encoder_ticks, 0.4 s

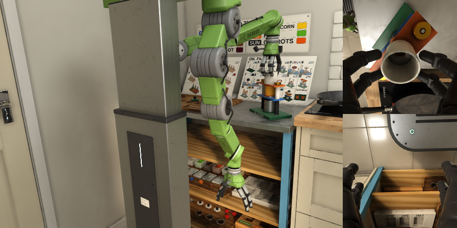R joints -8 -40 47 37 13 -51 -69, 211 -181 514, 0 0 -100, 0 100 0, 126, tips 18 -74 147, 18 74 147, -18 74 147, -18 -74 147. L joints -43 56 36 18 54 -141 -83, 532 -212 1069, 1 1 -100, 100 0 1, 55, tips 19 36 139, 18 -35 139, -18 -34 139, -18 34 139. Torso joints 717. Base. Camera -815 -719 1247, 73 63 -25, 64 -76 -6
1962,1593,2579,2467,2199,1471,1263,126,18,-74,147,18,74,147,-18,74,147,-18,-74,147,1563,2691,2454,2247,2658,447,1103,55,19,36,139,18,-35,139,-18,-34,139,-18,34,139,717,0,0,2048

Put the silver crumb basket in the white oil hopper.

1960,1593,2580,2466,2198,1471,1265,126,18,-74,147,18,74,147,-18,74,147,-18,-74,147,1625,2654,2631,2155,2742,343,1139,60,19,37,139,18,-37,139,-18,-38,139,-18,38,139,717,0,0,2048
